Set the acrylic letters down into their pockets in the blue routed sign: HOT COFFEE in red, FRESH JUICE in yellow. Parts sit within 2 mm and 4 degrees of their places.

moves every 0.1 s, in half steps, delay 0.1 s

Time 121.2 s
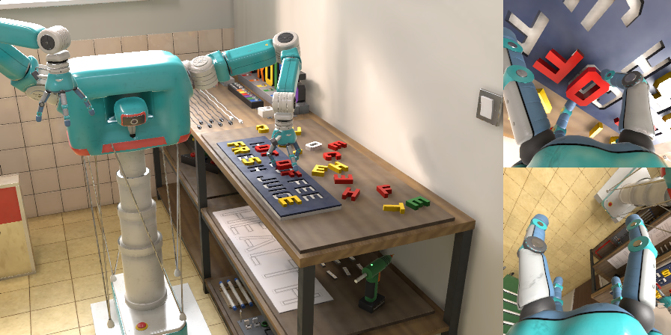C523 R371626650500600501594500535126t500427623i572500623m500572623r428500623e302566671 L530692717501600502407502464055t500534623i598500606m500466624r402500607e534607782

hold
hold
hold
hold
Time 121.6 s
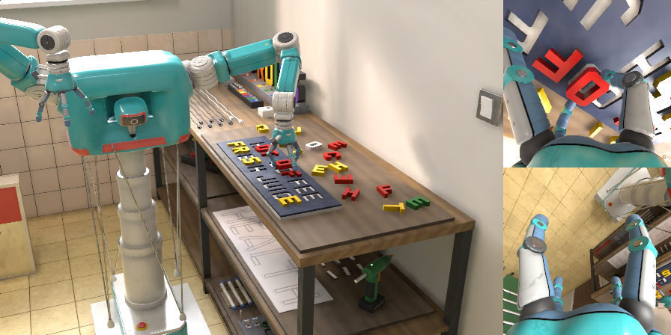C523 R371626650500600501594500535126t500427623i572500623m500572623r428500623e302566671 L530692717501600502407502464055t500534623i598500606m500466624r402500607e534607782

L502500500
L502504499
L502506500
L502506500
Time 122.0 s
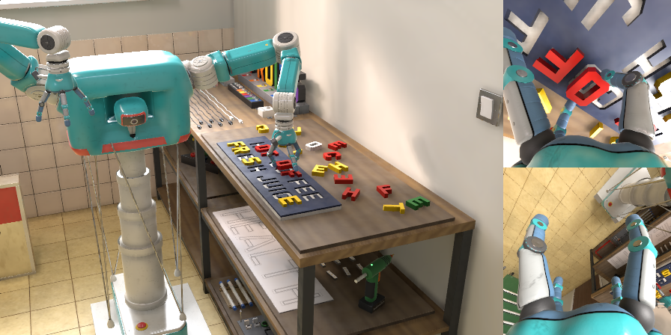C523 R371626650500600501594500535126t500427623i572500623m500572623r428500623e302566671 L531693717501600502407501464055t500534623i598500606m500466624r402500607e534607781

L500506500
L500506502
L500506502
L500504502
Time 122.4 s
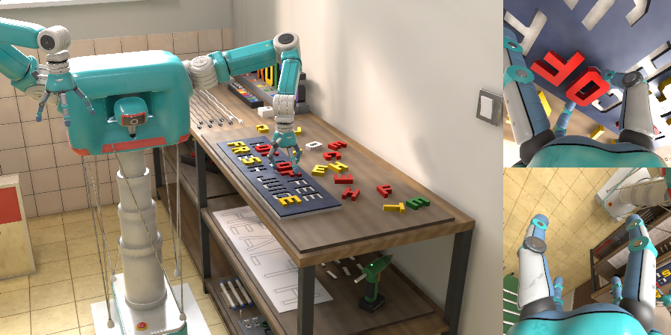C523 R371626650500600501594500535126t500427623i572500623m500572623r428500623e302566671 L531694717501600502407502464055t500534623i598500606m500466624r402500607e535607781

L500504500
L500504500
hold
hold
